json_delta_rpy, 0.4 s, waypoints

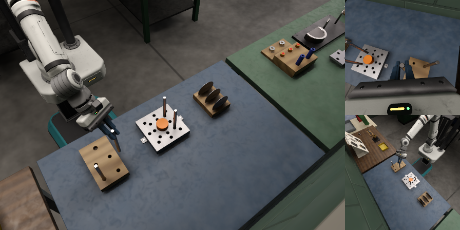R 644 -20 203, 57 18 -80, 31 -95 1, 12. Base. Camera 1067 -145 960, -39 37 -84, 65 76 2

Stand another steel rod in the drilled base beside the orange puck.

{"arm": {"position": {"x": 33.8, "y": 136.4, "z": -18.3}, "rotation": {"roll": 0.2, "pitch": 0.1, "yaw": 12.5}, "grip": 0.00}}
